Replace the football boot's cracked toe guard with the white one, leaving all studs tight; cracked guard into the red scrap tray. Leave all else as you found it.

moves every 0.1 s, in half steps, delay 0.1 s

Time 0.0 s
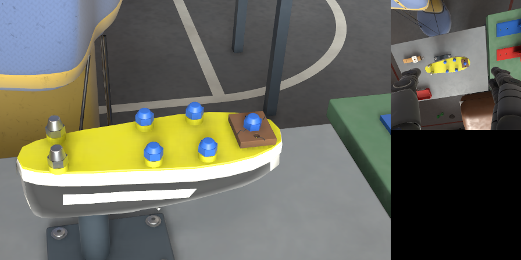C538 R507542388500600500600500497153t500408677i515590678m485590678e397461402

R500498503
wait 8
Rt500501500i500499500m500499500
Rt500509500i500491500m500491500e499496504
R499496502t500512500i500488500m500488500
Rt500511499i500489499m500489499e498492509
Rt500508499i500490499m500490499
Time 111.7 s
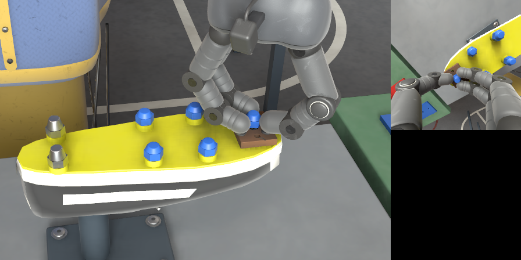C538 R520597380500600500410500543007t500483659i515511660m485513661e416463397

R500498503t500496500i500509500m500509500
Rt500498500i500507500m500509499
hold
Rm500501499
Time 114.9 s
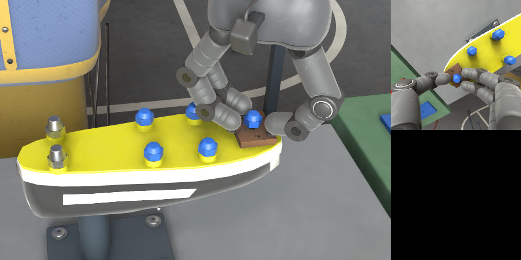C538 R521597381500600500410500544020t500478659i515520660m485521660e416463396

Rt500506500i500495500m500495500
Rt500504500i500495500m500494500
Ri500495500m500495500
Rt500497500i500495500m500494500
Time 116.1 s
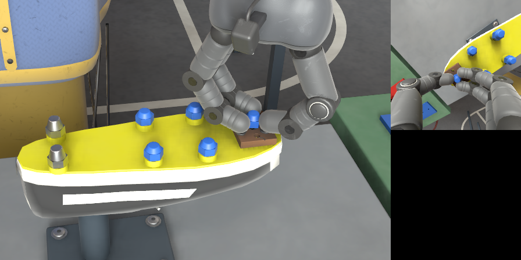C538 R521597381500600500410500543006t500484658i515512660m485511660e417463397

Rt500497500i500503500m500502500
Rt500496500i500504500m500504500
Rt500495500i500505500m500505500
Ri500507500m500510500
Ri500505500m500507500
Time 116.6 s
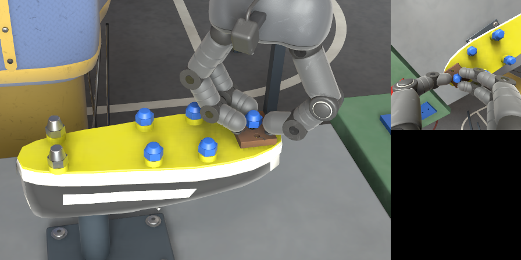C538 R521597381500600500410500543014t500479658i515516660m485516660e417463397

R500498503m500504500
hold
hold
R500498503500502500500
R500498503500504500500t500505500i500496500m500496500
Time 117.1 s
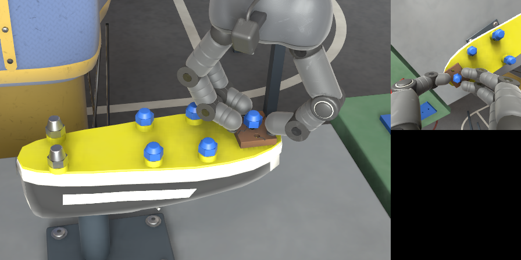C538 R521597381500600500410500544021t500478658i515520660m485521660e417463397

Rt500506500i500495500m500495500
R499498502498502499500i500495500m500495500
Rt500503500i500495500m500495500
Rt500503500i500495500m500495500
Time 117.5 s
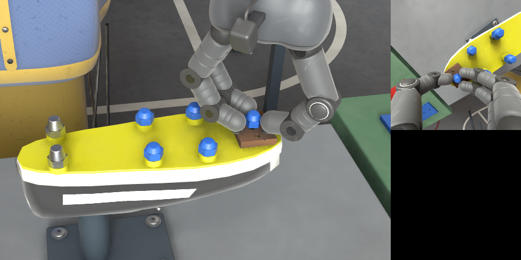C538 R521597381500600499411500545010t500483658i515516660m485516660e417463397

Rt500498500i500495500m500495500
Ri500495500m500495500
R500498503i500500499m500494500
R502498501500498500500t500501500i500499499m500499499
R502498501t500503499i500498499m500499498
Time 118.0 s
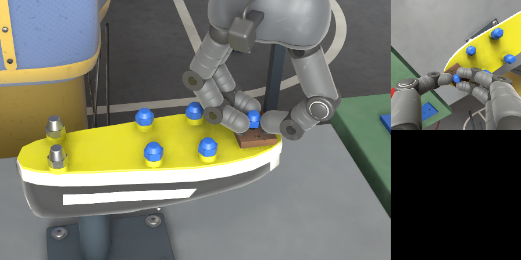C538 R520597381500600499411500545007t500482658i515511660m485511661e417463397

R502498501500496500500t500505498i500496498m500498497
Rm500497498
Rt500501499i500499499m500500499
Rt500497500i500505500m500505500
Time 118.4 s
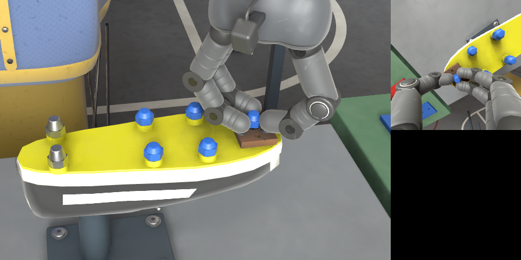C538 R521597381500600500410500543004t500485658i515511660m485511660e417463397

Rt500494501i500509500m500509500
Rt500494501i500509500m500509500
hold
hold
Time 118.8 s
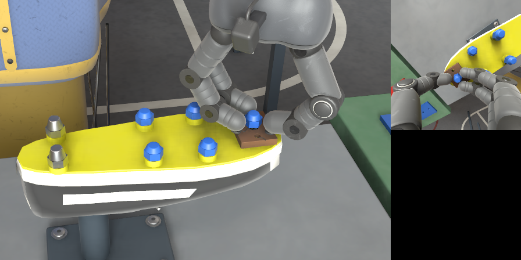C538 R521597381500600500410500543016t500480658i515518660m485518660e417463397

hold
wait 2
R499498502500502500500i500499500m500499500
R499498502500504500500t500505500i500496500m500496500
R499498502500504500500t500506500i500495500m500495500
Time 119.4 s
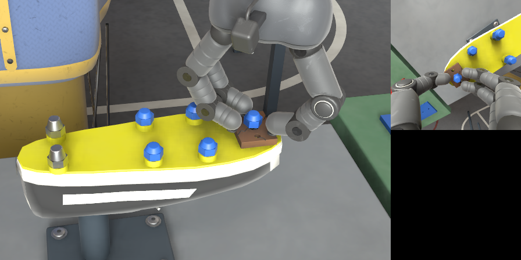C538 R521597381500600500410500544021t500478659i515521660m485521660e417463397

Ri500495500m500495500
Rt500503500i500495500m500495500
Rt500503500i500495500m500495500
Rt500503500i500495500m500495500
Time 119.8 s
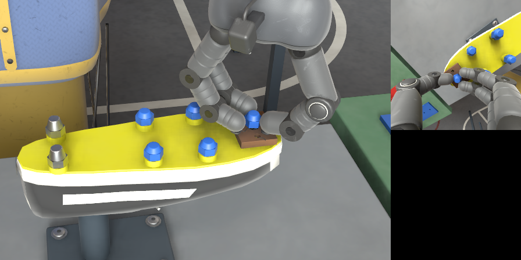C538 R521597381500600500411500545010t500483659i515515660m485515660e417463397

Rt500498500i500495500m500495500
Ri500498500m500495500
Ri500501500m500494500
R500498503500498500500t500503499i500499499m500499499
R502498501500496500500t500505498i500497498m500498498
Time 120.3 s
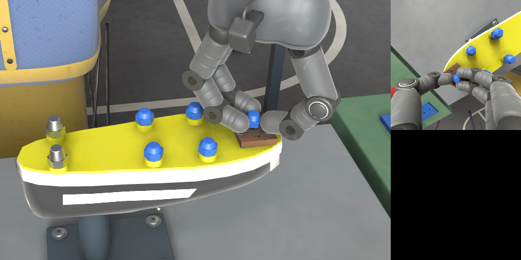C538 R520597381500600500411500545006t500482659i515511660m485511661e417463397

R502498501500496500500t500505498m500498497
Rt500502499i500500499m500500499
R499498502t500497500i500505500m500506500
Rt500494500i500509500m500509500
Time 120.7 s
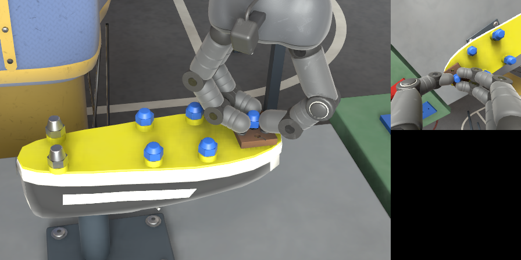C538 R521597381500600500410500543004t500485658i515511660m485511660e417463397

Rt500493501i500509501m500509500
Rt500496500i500506500
Ri500502500m500502500
hold
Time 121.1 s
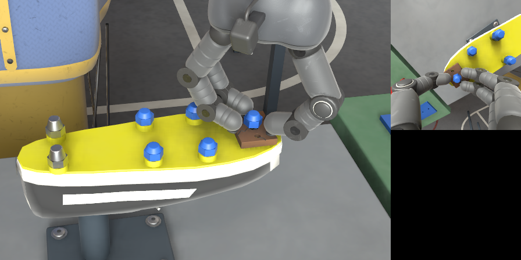C538 R520597381500600500410500543020t500478658i515521660m485521660e417463397

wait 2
R500498503500502500500
R500498503500504500500t500505500i500496500m500496500
R500498503500504500500t500506500i500495500m500495500
Ri500495500m500495500
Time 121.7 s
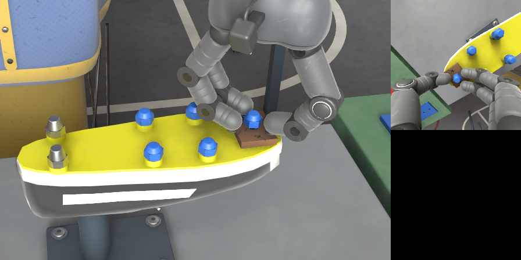C538 R521597381500600500411500545016t500480658i515519660m485519660e417463396

Rt500503500i500495500m500495500
Rt500503500i500495500m500495500
Rt500498500i500495500m500495500
R499498502i500495500m500495500
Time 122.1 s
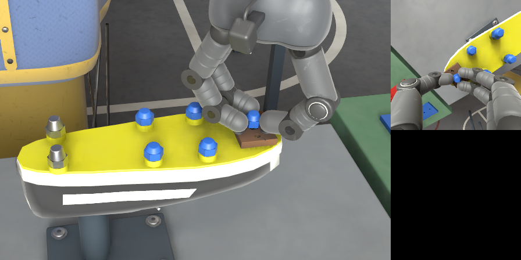C538 R521597381500600500411500545006t500484659i515513660m485513660e417464396

Ri500501500m500494500
Rt500501500i500499499m500499499
R502498501500498500500t500504499i500498498m500499498
R502498501500496500500t500506498i500496498m500498497
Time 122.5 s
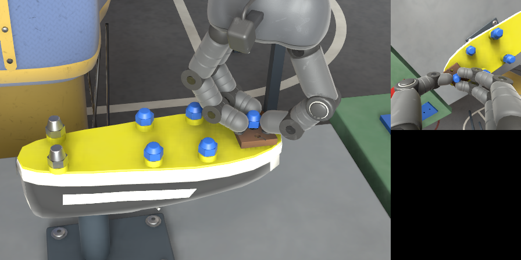C538 R520597381500600500411500545006t500482658i515512660m485511661e416464396

R502498501500496500500t500504498i500497498
Rt500501499i500500499m500500499
Rt500496500i500506500m500506500
Rt500494501i500509501m500509501
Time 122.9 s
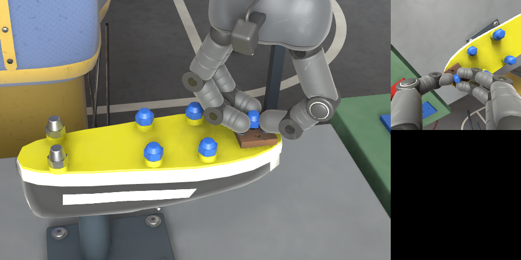C538 R521597381500600500410500543005t500484658i515512659m485512660e417464396

Rt500494501i500509501m500509500
Ri500505500
Ri500502500m500502500
hold
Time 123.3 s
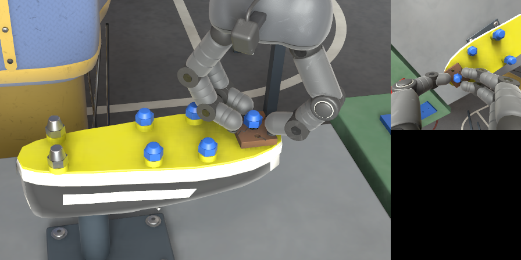C538 R521597381500600500410500543021t500478659i515521660m485521660e417463397

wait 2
R499498502500502500500
R498498503500504500500t500505500i500496500m500496500
R499498502500504500500t500506500i500495500m500495500
R499498502i500495500m500495500
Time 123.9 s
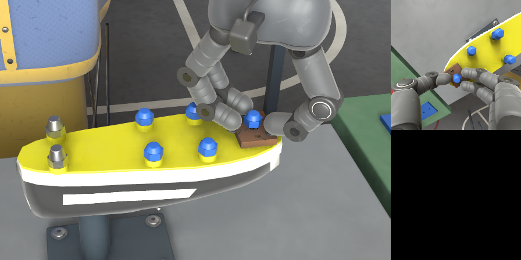C538 R520597381500600500411500545017t500480659i515519660m485519660e416464396

Rt500504500i500495500m500495500
Rt500503500i500495500m500495500
Rt500498500i500495500m500495500
Ri500495500m500494500
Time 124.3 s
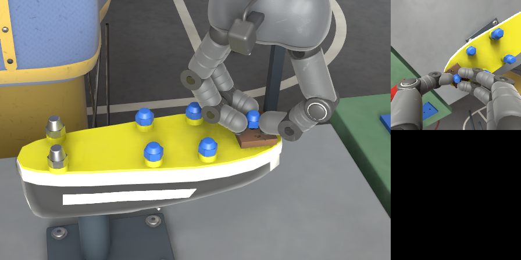C538 R520597381500600500411500545007t500484659i515513660m485514661e416464396

Ri500495500m500494500
Rt500502499i500500499m500499499
R502498501500498500500t500504498i500499498m500499498
R502498501500496500500t500506497i500498498m500498497
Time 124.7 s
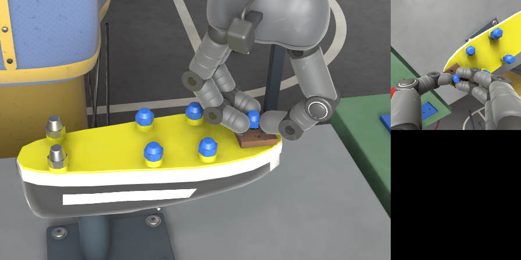C538 R520597381500600500411500545006t500483659i515510660m485511661e416464396

R502498501500496500500t500504498m500497498
R499496502t500500501i500499500m500499500
Rt500497501i500501501m500501501
Rt500496500i500502500m500502500
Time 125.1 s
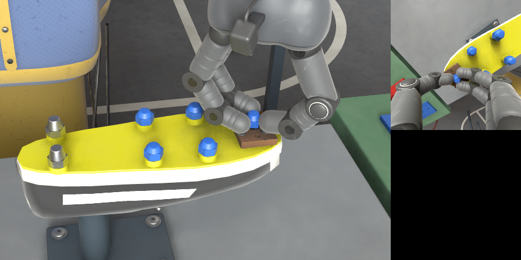C538 R520597381500600500410500543005t500484659i515510660m485511661e416464396

Rt500495500i500504500m500503500
Rt500495500i500505500m500505500
Rt500496500i500509500m500510500
Rt500499500i500507500
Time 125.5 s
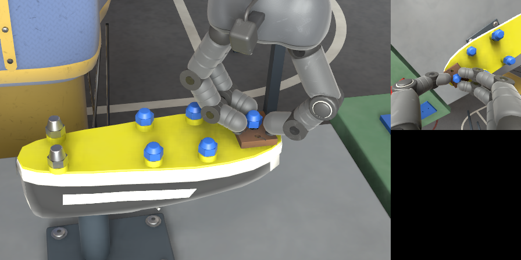C538 R520597381500600500410500543015t500478659i515515660m485515661e416463396

R500498503m500504499
hold
hold
R500498503498502499500m500499500
R502498501498504499500t500506500i500496500m500496500
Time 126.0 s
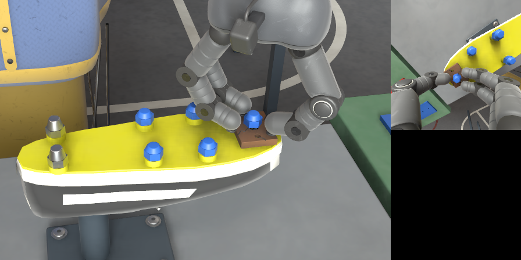C538 R520597381500600500410500544021t500478659i515521660m485521660e416463396

R500498503500504500500i500495500m500495500
R500498503i500495500m500495500
Rt500503500i500495500m500495500
Rt500503500i500495500m500495500
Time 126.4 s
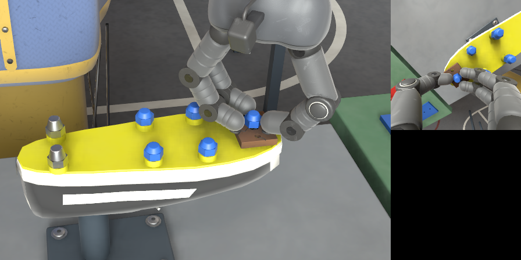C538 R521597381500600500411500546011t500483659i515516660m485516660e416464396

Rt500503500i500495500m500495500
Rt500498500i500495500m500495500
Ri500500499m500495500
Ri500501499m500495499
R502498501499498502500t500503499i500498499m500499499
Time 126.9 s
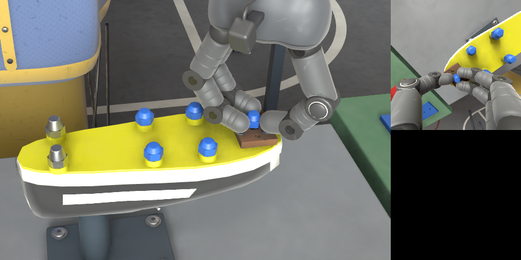C538 R521597381500600500411500545006t500483659i515512661m485511661e416464396

R502498501499496502500t500506498i500496499m500498498
R502498501500496500500t500506497i500495498
Rt500502498i500499498m500500498
R499498502500498500500t500496499i500505499m500506499
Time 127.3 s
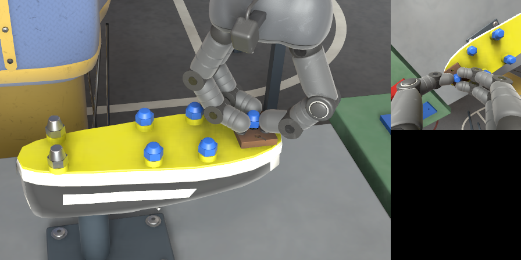C538 R521597381500600500410500544004t500485658i515511660m485511660e417463397

Rt500493500i500509500m500509500
Rt500493501i500509501m500509501
Rt500496501
Ri500502500m500502500
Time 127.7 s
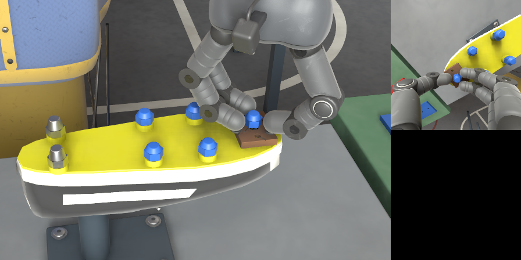C538 R521597381500600500410500543019t500479658i515520660m485519660e417463397

hold
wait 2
R499498502500504500500
R499498502500506500500t500505500i500496500m500496500
R500498503500506500500t500506500i500495500m500495500
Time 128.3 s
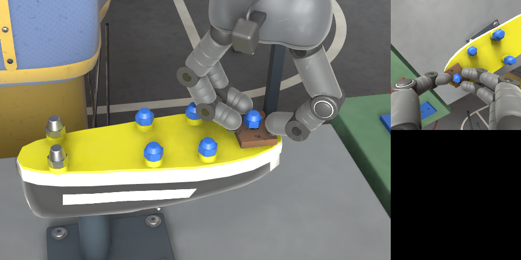C538 R520597381500600500410500545020t500478659i515521660m485520660e417464396

R500498503m500495500
Rt500504500i500495500m500495500
Rt500503500i500495500m500495500
Rt500498500i500495500m500495500
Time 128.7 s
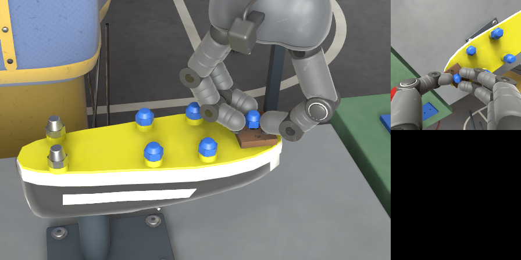C538 R521597381500600500411500546008t500484659i515515660m485514660e417464396

Ri500495500m500495500
Ri500500501m500495500
R502498501500498500500t500501499i500500499m500499499
R502498501500496500500t500504498i500499498m500499498
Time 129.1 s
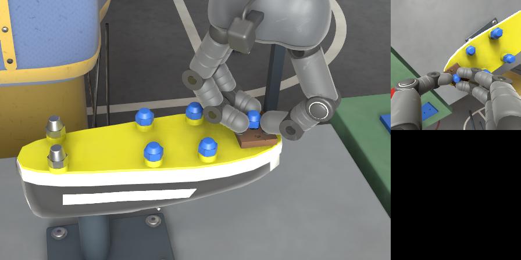C538 R520597381500600500411500546007t500482659i515511661m485511661e417464396

R502498501500496500500t500505498i500497498m500497497
R500498500500496500500t500505498i500496498
Rt500501499i500499499m500499499
Rt500496500i500505500m500505500
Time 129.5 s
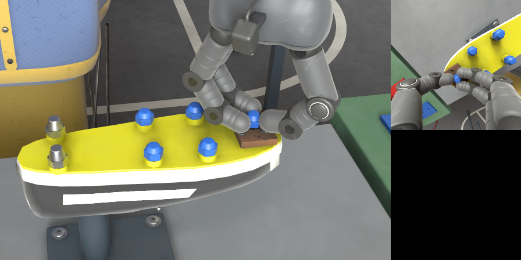C538 R521597381500600500410500543004t500485658i515511659m485511660e417464396

Rt500493501i500509501m500509500
Ri500509501m500509500
Rm500507500
Rm500503500
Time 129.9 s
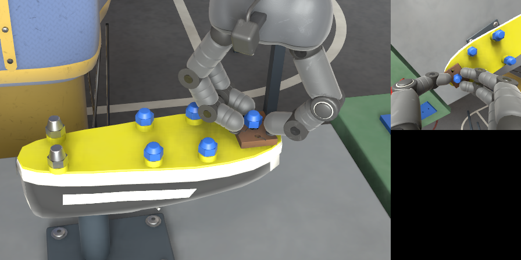C538 R521597380500600500410500543018t500479658i515519660m485519660e417464396

hold
Rm500499500
R500498503
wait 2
R499498504498502499500
R499498504498504499500t500504500i500495500m500496500
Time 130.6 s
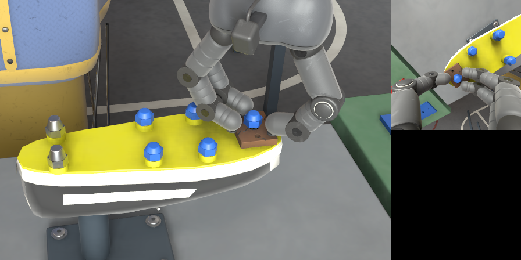C538 R521597380500600500410500544021t500478659i515521660m485520660e417464396

R499498504500504500500t500505500m500495500
Ri500495500
Rt500504500i500495500m500495500
Rt500503500i500495500m500495500
